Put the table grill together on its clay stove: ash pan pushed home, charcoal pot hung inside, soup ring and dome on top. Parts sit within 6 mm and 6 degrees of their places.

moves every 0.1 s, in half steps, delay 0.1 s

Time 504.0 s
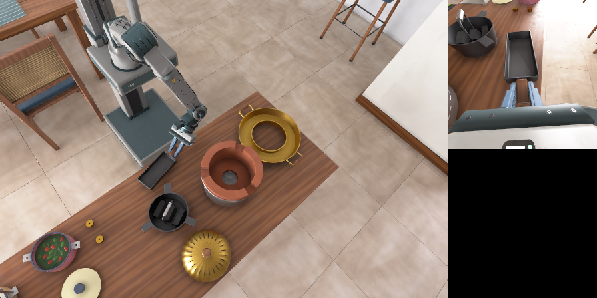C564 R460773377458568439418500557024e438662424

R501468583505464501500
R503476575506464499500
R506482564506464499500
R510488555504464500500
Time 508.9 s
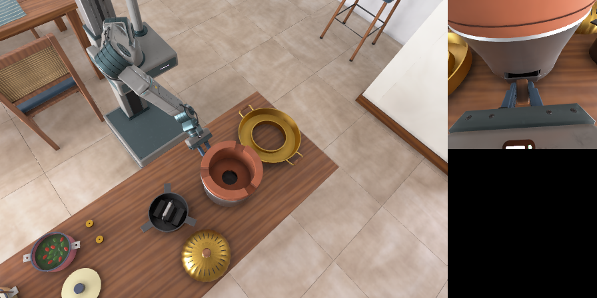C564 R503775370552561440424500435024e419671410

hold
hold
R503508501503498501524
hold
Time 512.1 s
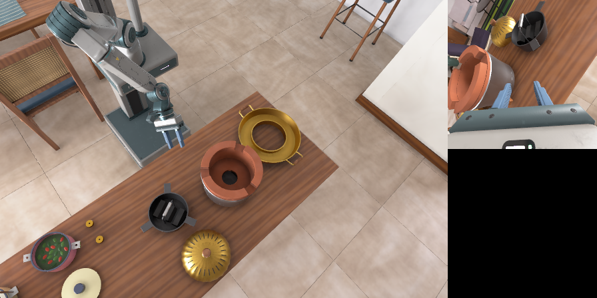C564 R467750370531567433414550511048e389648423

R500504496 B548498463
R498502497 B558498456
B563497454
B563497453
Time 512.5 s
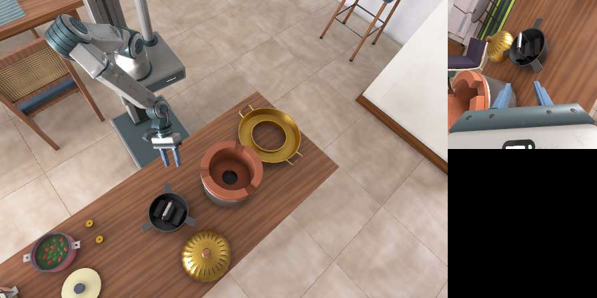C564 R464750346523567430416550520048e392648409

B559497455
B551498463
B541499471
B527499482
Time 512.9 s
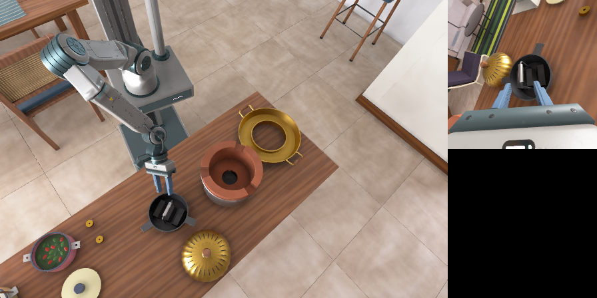C564 R458750319514568428419550530048e394648390

B512500492
R502498503
hold
hold
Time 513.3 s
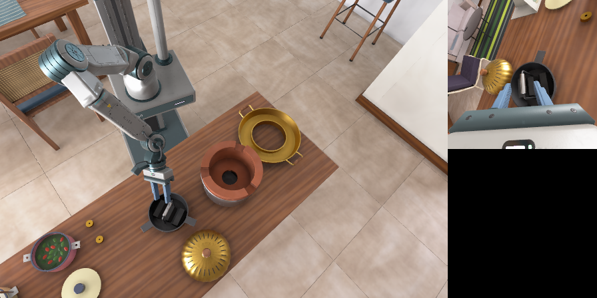C564 R457750314513567427419550532048e395648384

R499500498
hold
hold
hold
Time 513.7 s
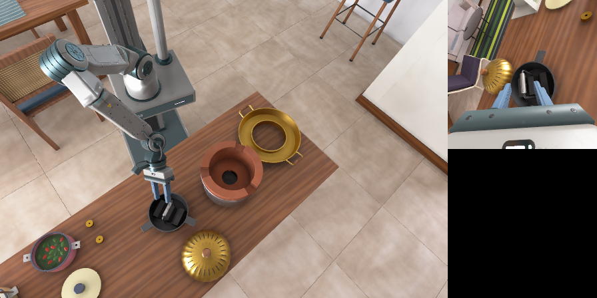C564 R457750314513567427419550532048e395648384

R504518488
R510536473497502499500
R516552460
R518556459496502500500
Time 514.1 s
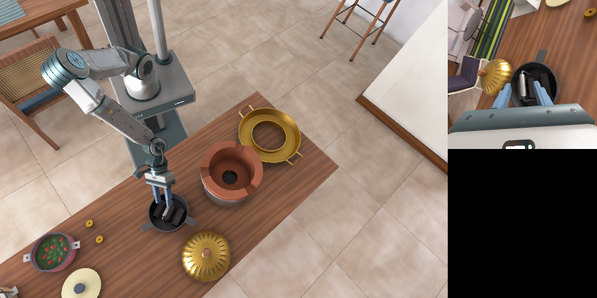C564 R459755310512567426420550532048e395652381

R517548466
R513538476
R506520487
hold
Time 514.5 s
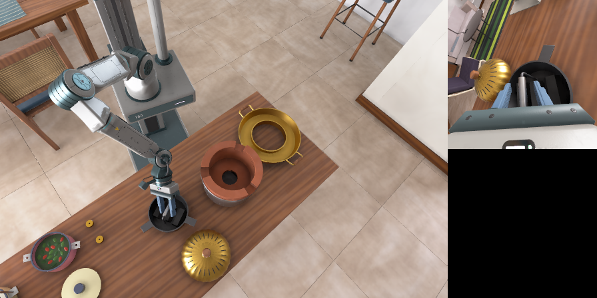C564 R462764304512566425420551532048e398662372

R500500500
R503498501
R503498501500500500460
R500498500500500500460
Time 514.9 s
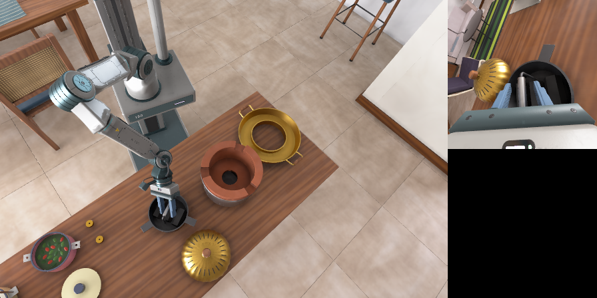C564 R462764303512566425420551532033e398663371

R500500500500500500467
hold
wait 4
R500470500500502500500
R500436500500504500500
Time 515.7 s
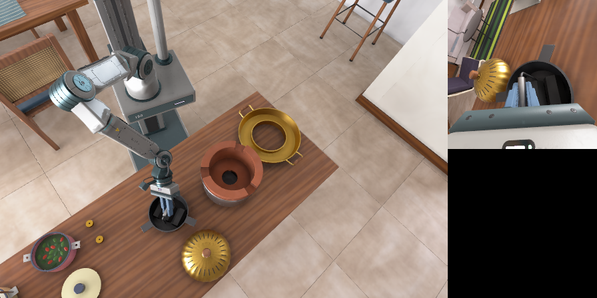C564 R462764304512566425420551532015e398663371

R505400501500508500500e519422551
R509384507498512501500e528416562
R517378509497516499500e537418569
R524380513497516499500e541424569
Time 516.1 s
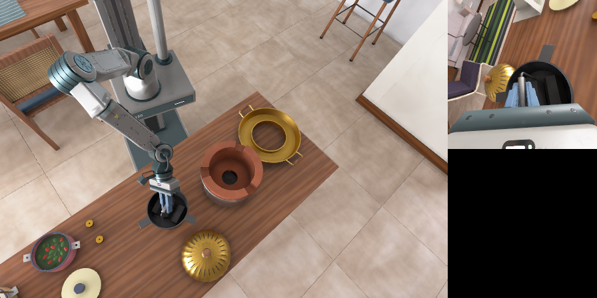C564 R463748304508566426422550537015e401650380

R537388522497518499500e547436563
R548396530498518501500e549448555
R562408537498518501500
R575418544497518499500
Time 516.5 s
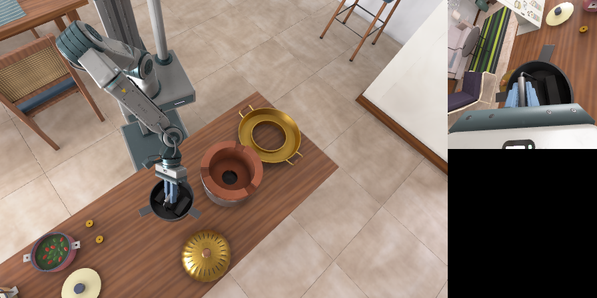C564 R470726309498566425427550546015e410637393

R584436550497516499500
R591452555499512498500e555498502
R595468557499512498500e558510491
R596480559499512498500e567518483
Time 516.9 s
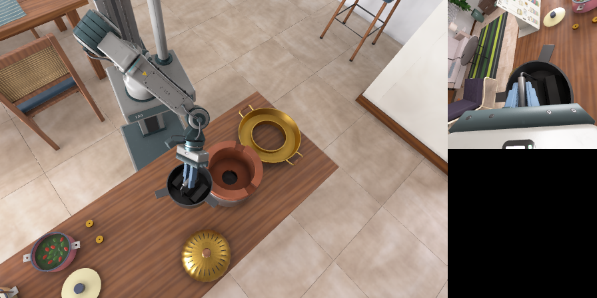C564 R486713319490566426432551554015e422633397

R599494560498512501500
R599502560498512501500
R598512558498514501500
R591518555499514498500e590544479
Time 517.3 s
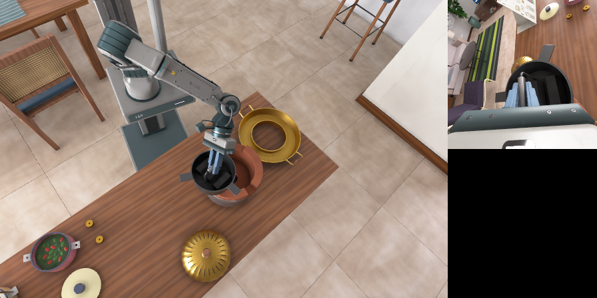C564 R506711332484566427438551560015e437638393

R572526546499512498500
R546526531499508498500
R521514515
hold
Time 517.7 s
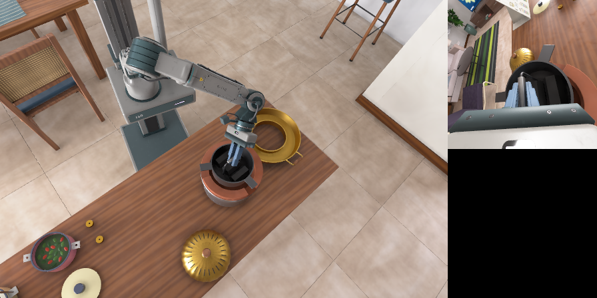C564 R522717341477566428444551565015e454646390

hold
hold
R500524507501500502500
R498550513503502501500
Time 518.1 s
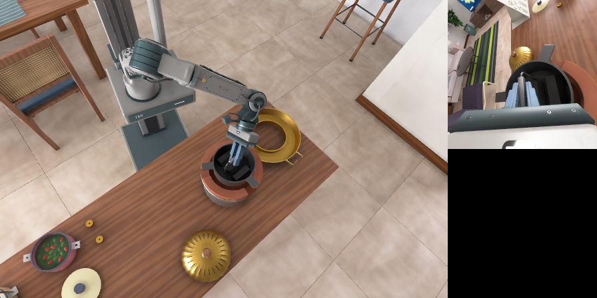C564 R522717341477566428444551565015e454646390

R498572513
R501574509e521534476
R500564504
R499548503
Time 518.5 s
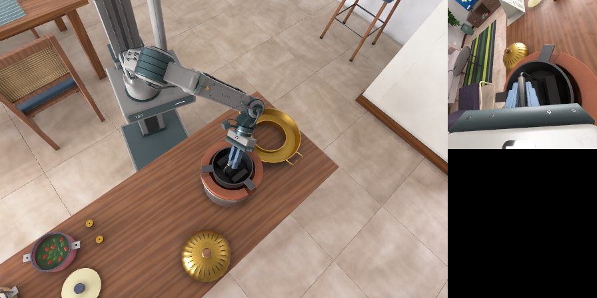C564 R522732343477567429444550566015e458653385

R499536503
R498532504
R501518502
hold
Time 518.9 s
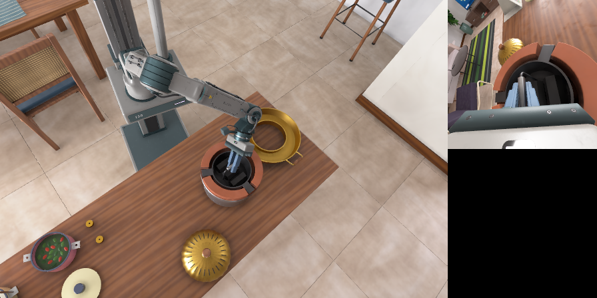C564 R522740343477567429444550566015e460656384

hold
R498498501
R497500499501500502533
hold
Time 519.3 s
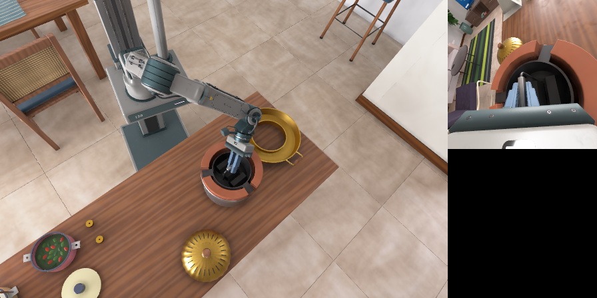C564 R522741343477567429444550566015e461656384

hold
hold
hold
hold
R502482508503496498500
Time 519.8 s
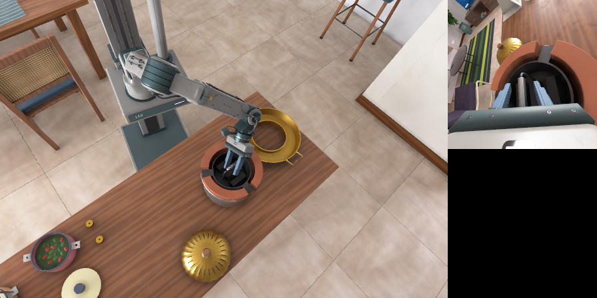C564 R522741343476567430444550566048e461657384

R508462521509494499500
R517452541518488499500e474472511
R528458558528484500500e475478508
R537472578529480499500e486484508
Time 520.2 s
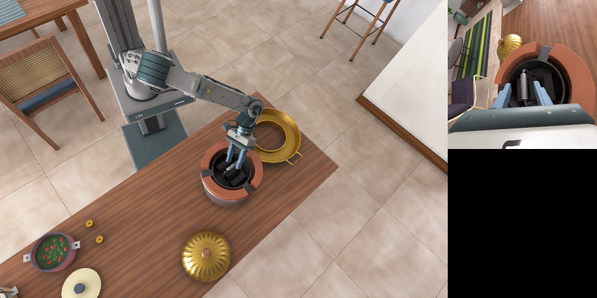C564 R524734349481573434440544567048e458653386

R545484594529480499500e503494510
R550506603529482499500e518506503
R552524602531482500500e527518498
R550540598531480500500e532530490
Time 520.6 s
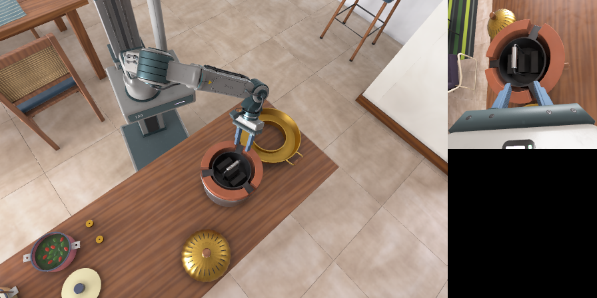C564 R535733371490587451430529565048e459652387

R546552596532480499500e531538486
R540560590531480498500e531544482
R537566590531480498500e533550480
R535572589529480499500e535556481
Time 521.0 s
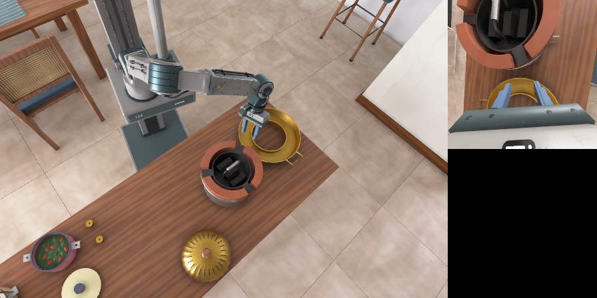C564 R544745390497595470421515559048e466661384

R535572589529482499500
R531572586529482499500
R528568586529482499500
R524560574525484499500
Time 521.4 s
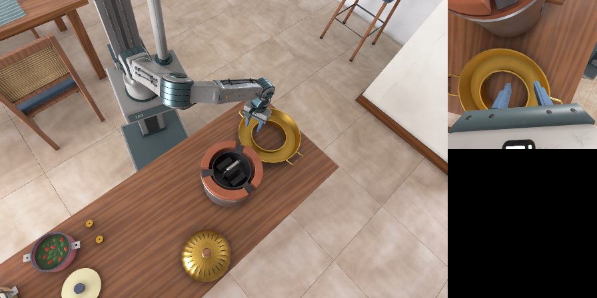C564 R550758405499599488414506552048e472670382

R520546560521486499500
R511526533e513534495
hold
hold
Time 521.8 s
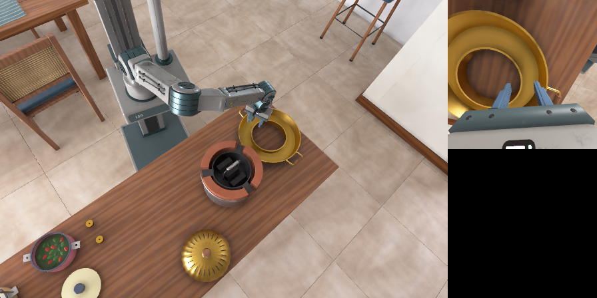C564 R553766416500600499411500545048e478680381

hold
R500518500502500499500
R502536499
R502552499
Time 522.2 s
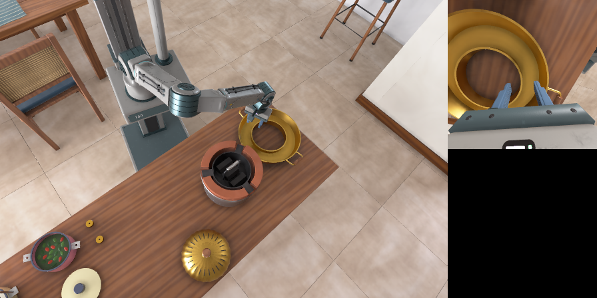C564 R553770415500600500411500545048e478682380

R502556499
R500552500
R500538500
R500520500
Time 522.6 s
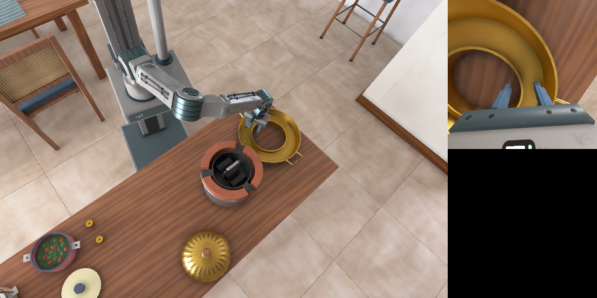C564 R554779415500600500411500545048e480686380

hold
hold
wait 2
R500500500499500498460
R500500500499500498460e497506495
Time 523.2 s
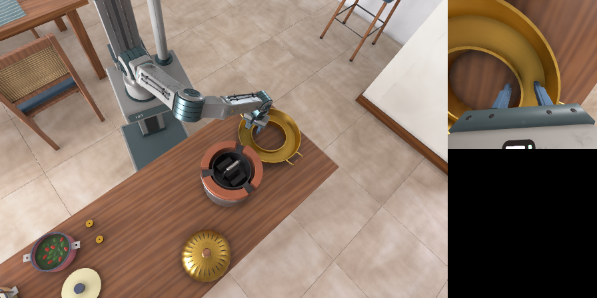C564 R554781415501600500411501545048e481687380

R498500501500500500467e497506495
hold
R499500498
hold
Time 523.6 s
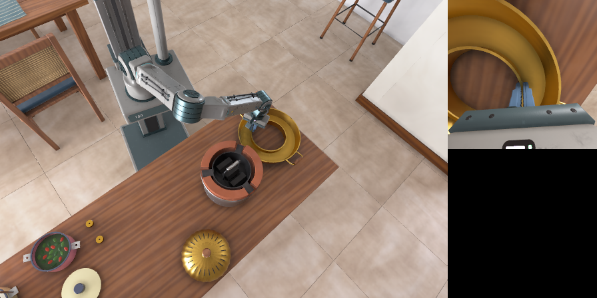C564 R554781415501600500411501545004e481688380

R500500500
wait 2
R500472500
R499444498
R502426499
R502430499e482462501
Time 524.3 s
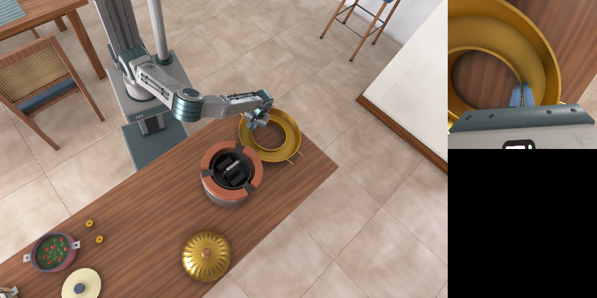C564 R553776415499600500411499545004e480685380

R503454501
hold
hold
hold
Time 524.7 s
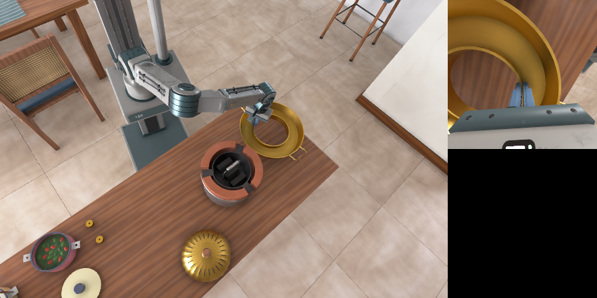C564 R553767415499600500411499545004e478681381

R501468497500492496500
R500438496499484494500
R497412488497472495500e473462498
R490406480496466498500e469466495
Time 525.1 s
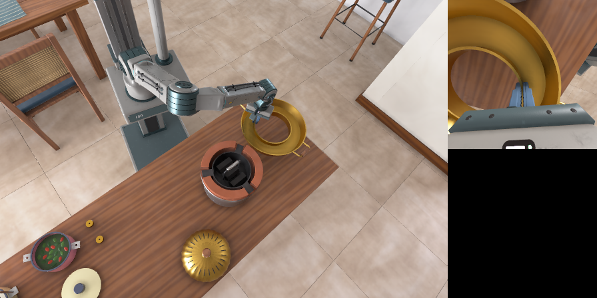C564 R553760415501600500407501538004e476678380

R488406465498462497500
R480410451498462497500
R473418435498462497500
R467428422498464497500
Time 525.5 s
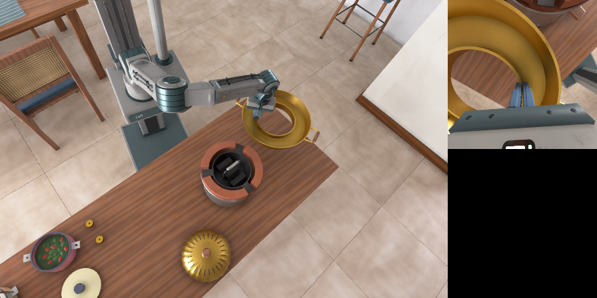C564 R550741407501600499401501510004e469671379

R461442411501464497500e436494466
R457450405501464497500e437502465
R457460400500462496500e438506467
R455466398498462497500
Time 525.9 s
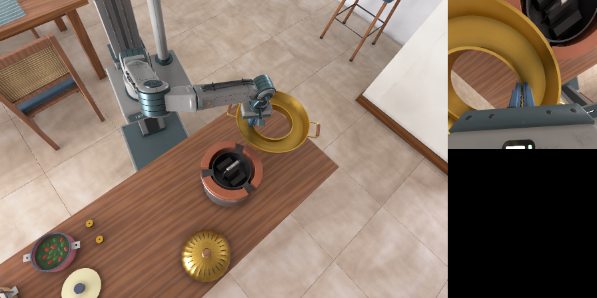C564 R541730389501600500402501483004e456669373

R455474398498462497500
R454480397501464497500
R454486397501464497500e451522473
R453490395501464497500
